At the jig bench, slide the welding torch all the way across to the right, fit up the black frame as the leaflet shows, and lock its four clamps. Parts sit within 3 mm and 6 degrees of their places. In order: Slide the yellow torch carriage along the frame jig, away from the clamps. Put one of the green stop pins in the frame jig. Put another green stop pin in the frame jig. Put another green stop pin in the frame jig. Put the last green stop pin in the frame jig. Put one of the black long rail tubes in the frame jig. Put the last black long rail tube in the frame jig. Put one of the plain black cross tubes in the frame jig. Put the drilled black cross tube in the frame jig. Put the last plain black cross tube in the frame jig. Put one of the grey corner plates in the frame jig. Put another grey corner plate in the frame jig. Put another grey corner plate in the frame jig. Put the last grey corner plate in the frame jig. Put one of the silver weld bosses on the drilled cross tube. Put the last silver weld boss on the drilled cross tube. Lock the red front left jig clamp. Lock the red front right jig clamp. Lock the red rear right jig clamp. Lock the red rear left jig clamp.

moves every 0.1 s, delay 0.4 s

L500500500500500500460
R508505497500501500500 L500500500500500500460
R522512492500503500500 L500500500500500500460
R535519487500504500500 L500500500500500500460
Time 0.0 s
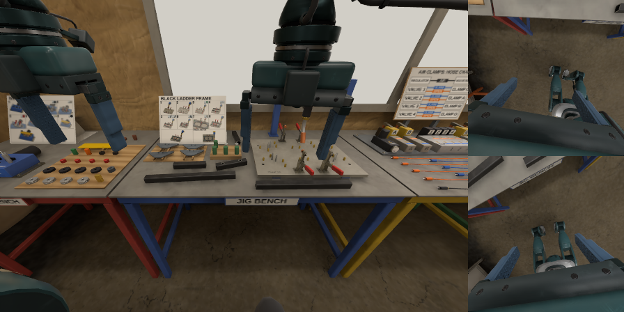C533 R524535309501600500598500481110e590494276 L443531309500600501598500481110e389497261

R543522483500505500500e541513480 L501500500500500500460
R546524482500506500500e543516475 L500500500500500500460
R546525481500506500500e542519472 L500500500500500500460
R546526481499506500500e540522471 L500500500500500500460
R545525481499505500500e537524468 L500500500500500500460
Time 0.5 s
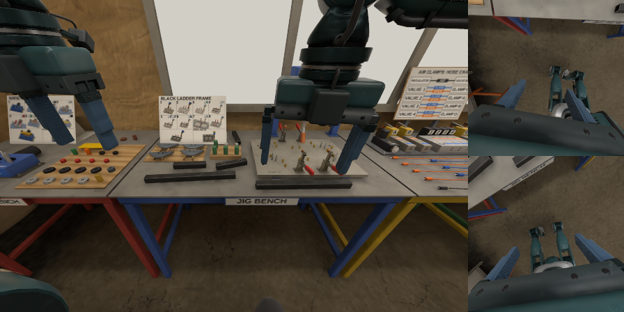C533 R534541305500600501597500477110e598497273 L443531309500600501598500481074e388497261

R545525480500506500500e535527465 L500500500500500500460
R545525479500506499500e533529462 L500500500500500500466
R545525478500506499500
R544526478499505499500
R543526477500506500500
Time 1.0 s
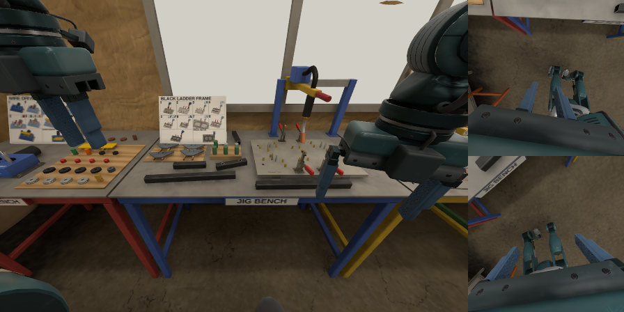C533 R558554295500600500594500467110e620507259 L443531309501600501598499481029e388497261

R542525476500506500500
R542526475500506500500
R542525476500505499500
R541525475500506499500
R541525474500506499500
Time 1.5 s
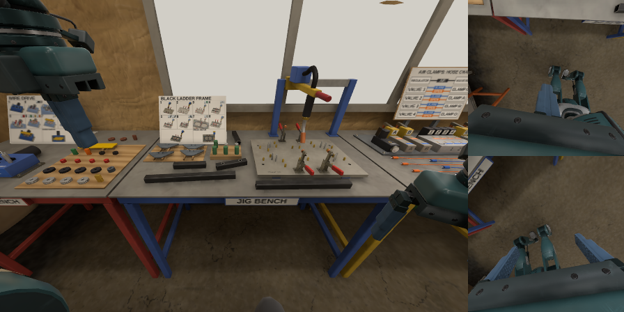C533 R581568284500600501590500456110e635525237 L443531309501600501598499481000e388497261

R541526472500506499500e487541447
R541526472500506499500e482534449
R540526472500506500500e478522450
R540526471499506500500e476506451
R539526471500506499500e475493455
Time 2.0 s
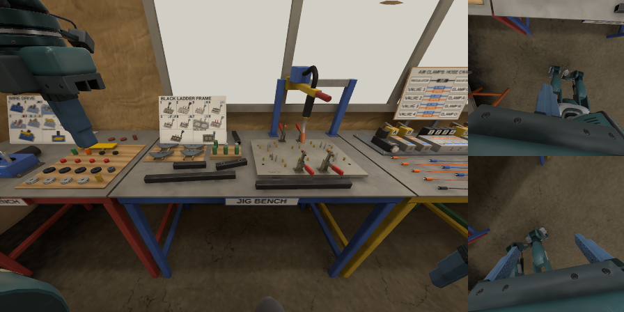C533 R603581270500600501585500447110e636547209 L443531309501600501598499481000e388497261

R539525471500506499500e475492459
R536523473500505499500
R529519479500504499500
R519513486500503499500
R508505494
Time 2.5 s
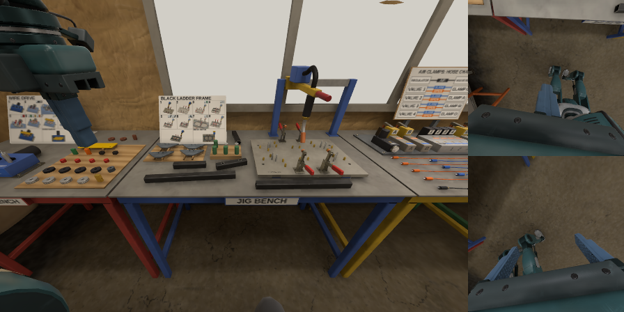C533 R623595254500600500579500439110e625555183 L443531309501600501598499481000e389497261

hold
hold
hold
hold
hold
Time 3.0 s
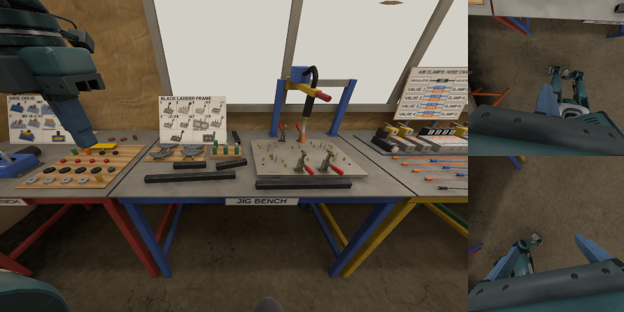C533 R634602246500600500575500434110e618555173 L443531309501600501598499481000e388497261

L498500500
L496500500501499499500
L494500501502497498500e494505494
L491501501502497497500e493507492
L489502501502496496500e490511491
L488503502503496494500e488515490
L487503503504496493500e487517489
L487505503504496493500e486521490
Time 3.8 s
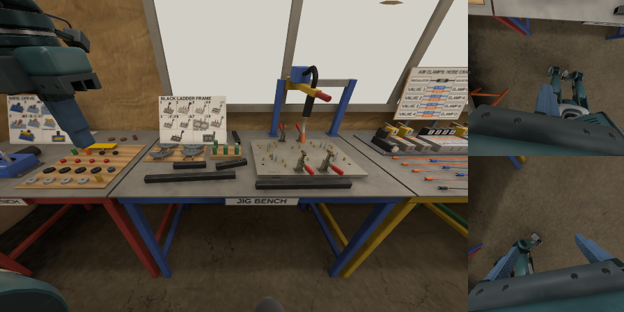C533 R633602246501600500576499434110e618555173 L441532309502600502599498483000e387498260

L487507503503496492500e486524491
L488508504503496491500e486526492
L490509505504497491500e486528494
L493511506504498490500e487531497
L497512507504499490500e488534501
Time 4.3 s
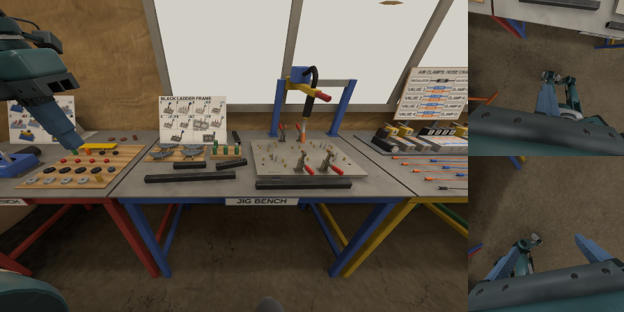C533 R633602246501600500576499434110e618555173 L435533310512599508599489489000e381506255

L502512508504501489500e491535507
L507512509504502490500e493534510
L512512510504504490500e496534516
L517511511504506491500e498531520
L523509512505507492500e500527525
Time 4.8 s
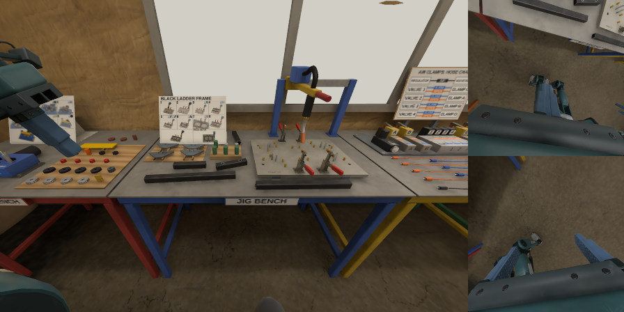C533 R633602246501600500576500434110e618555173 L431538313529594515596472493000e374522253

L529507511505508494500e505525529
Re501499500 L533504510506510495500e508521533
L537501509506512496500e510515535
Re500503500 L539498506507512498500e513508535
L541497504507512499500e514501535
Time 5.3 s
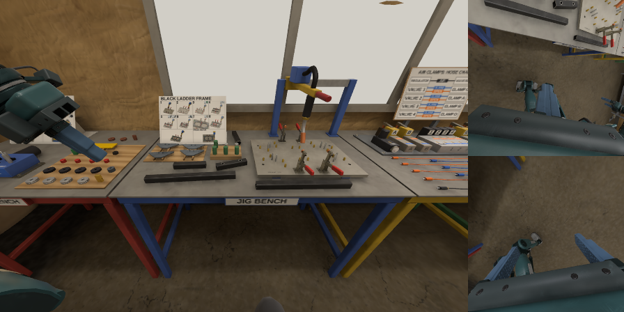C533 R633602246501600500576499434110e618555173 L438544319546587519588457482000e372539261

L541496501508512501500e516497534
Re500497499 L540495499508512502500e518491532
L538495497509512504500e519487529
L536495496509511505500e520482527
L535495494509511506500e520478524
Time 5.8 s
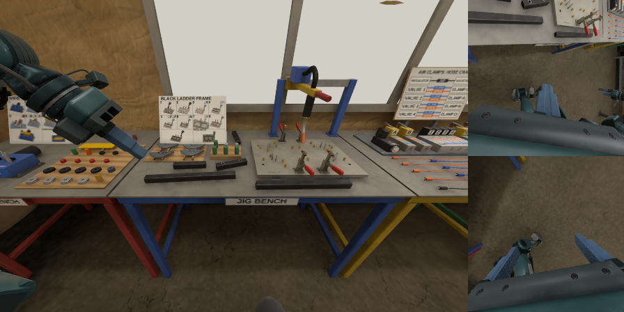C533 R633602246501600500575499434110e618555173 L457544323554582518580456460000e378546280

L531496493509510506500e519478520
L527497493509509506500e518478516
L523498494509507506500e517479513
L520499494508506507500e515477510
L517499495507505507500e514478508
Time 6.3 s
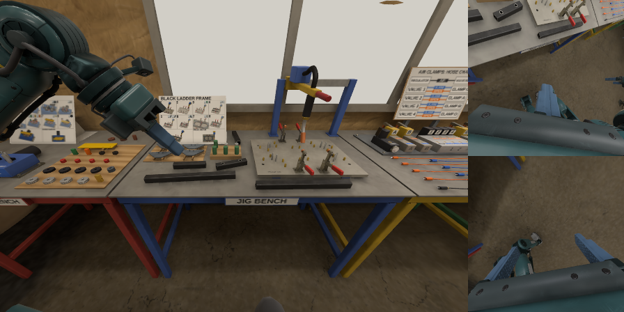C533 R633602246501600500576499434110e618554173 L477542321551584520573470438000e388538295

L514499496507504506500e512480505
L511500496506504505500e510484503
L508500497505503504500e508487502
L506500498504502503500e506490501
L504500499502501502500e504493501
